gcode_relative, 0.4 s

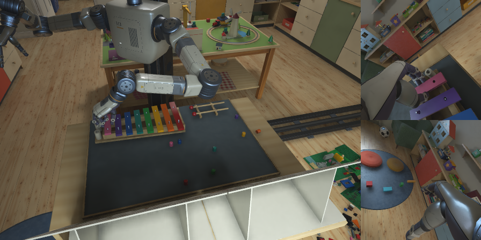R 536 -321 251, 0 0 -100, 100 0 0, 96, tips 15 -12 123, 21 106 124, 4 106 125, -13 107 122, -28 104 102. L 531 164 77, 0 -2 -100, -69 73 -2, 20, tips 15 -28 124, 24 -63 125, 7 -64 125, -10 -43 56, -22 -42 51. Base. Camera 1007 771 720, -66 -36 -66, -48 88 0

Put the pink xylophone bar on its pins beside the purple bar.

T2 G91 G1 X0.5 Y0.5 Z-8.8 A0.0 B0.0 C0.0 S5.5
T2 M100 (thumb) 0.3 1.0 1.0
T2 M100 (index) -0.9 -0.9 0.2
